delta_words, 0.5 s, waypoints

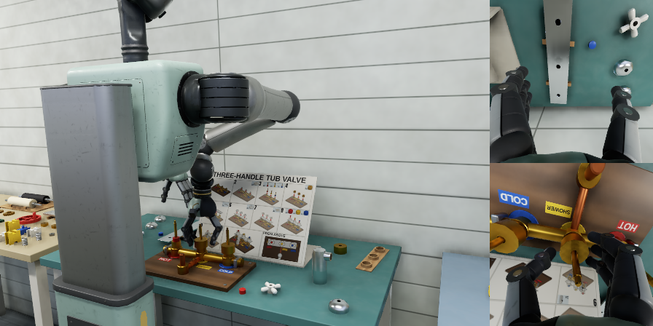R -155 463 1257, -5 100 1, -98 -5 17, 56, tips 0 -34 145, 23 33 146, 0 39 147, -23 31 146. L -285 410 1569, 0 100 1, -85 0 53, 126, tips 0 76 145, 23 -73 146, 0 -74 147, -23 -75 147. Base. Camera 545, -1 17 99, 100 4 0

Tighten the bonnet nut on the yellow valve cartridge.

R left 4 away 2 ccw 59 close 1t500497500i500503500m500497499r500505501 L right 0 tipaway 0t500499501i500500500m500500501r500500500 B500500500
